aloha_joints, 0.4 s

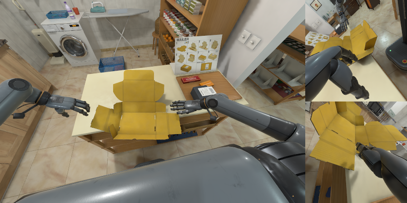R joints -21 74 -10 124 89 -40 -45, 394 -297 884, 4 6 -100, 52 85 7, 29, tips 58 103 74, 33 143 97, 6 153 101, -22 144 97. L joints 11 72 -10 105 109 -82 -72, 465 338 994, 1 -1 -100, 3 100 -1, 88, tips 17 5 124, 28 -97 125, 6 -102 125, -18 -102 121. Torso joints 745. Base. Head -12 55. Camera 120 -14 1489, 56 -12 -82, -21 -98 0
[0.190, 1.255, -0.181, 1.840, 1.897, -1.431, -1.254, 0.91, 0.017, 0.005, 0.124, 0.028, -0.097, 0.125, 0.006, -0.102, 0.125, -0.018, -0.102, 0.121, -0.362, 1.285, -0.171, 2.165, 1.548, -0.704, -0.777, 0.30, 0.058, 0.103, 0.074, 0.033, 0.143, 0.097, 0.006, 0.153, 0.101, -0.022, 0.144, 0.097, 0.745, 0.000, 0.000, 0.000, -0.209, 0.959]

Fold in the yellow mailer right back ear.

[0.210, 1.170, -0.220, 2.011, 1.872, -1.325, -1.059, 0.87, 0.017, 0.002, 0.124, 0.028, -0.097, 0.125, 0.006, -0.099, 0.125, -0.017, -0.097, 0.121, -0.313, 1.189, -0.240, 2.033, 1.582, -0.686, -0.908, 0.30, 0.058, 0.103, 0.074, 0.034, 0.143, 0.097, 0.006, 0.153, 0.102, -0.022, 0.144, 0.097, 0.745, 0.000, 0.000, 0.000, -0.212, 0.957]
